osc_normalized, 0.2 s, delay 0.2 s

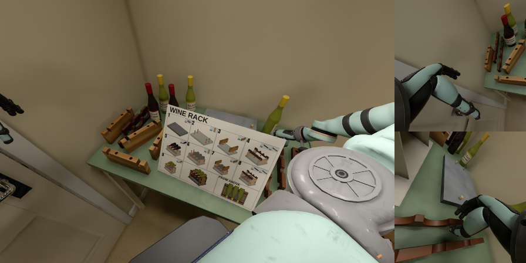R 232 -569 75, 0 0 -100, 100 6 0, 25, tips 12 21 104, 20 58 105, 5 58 105. L 477 176 379, 0 0 -100, -100 0 0, 81, tips 13 10 103, 18 -89 104, 3 -90 105. Base. Head -32 46. Camera 82 -44 607, 56 -36 -74, -52 -85 2

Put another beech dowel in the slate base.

[-0.249, -0.055, -0.011, -0.011, 0.002, 0.014, 0.38, 0.000, 0.000, 0.000, 0.000, 0.000, 0.000, 0.000, 0.000, 0.000, 0.000, 0.000, 0.000, 0.000, 0.000, 0.000, -1.00, 0.000, 0.000, 0.000, 0.000, 0.000, 0.000, 0.000, 0.000, 0.000, 0.000, 0.000, 0.000, 0.000, 0.000]
